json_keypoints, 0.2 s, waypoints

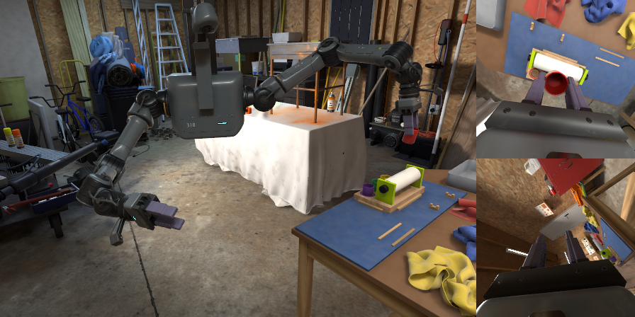R 716 -74 223, 48 88 0, -37 20 -91, 40. L 326 760 292, 13 13 -98, 65 -76 -2, 41. Base. Camera 1371 50 613, -94 5 -35, 7 100 -4
{"right": {"points": [658.8, -179.6, 223.2, 727.4, -80.3, 250.2, 705.2, -68.3, 196.1]}, "left": {"points": [309.9, 744.2, 410.3, 345.6, 737.4, 292.0, 306.0, 783.3, 292.9]}, "base": [0.0, 0.0, 0.000]}

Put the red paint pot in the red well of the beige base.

{"right": {"points": [659.0, -179.6, 223.3, 727.5, -80.3, 250.3, 705.4, -68.2, 196.2]}, "left": {"points": [295.0, 743.8, 400.0, 326.5, 748.3, 281.6, 287.6, 780.6, 283.2]}, "base": [0.0, -0.1, -0.001]}
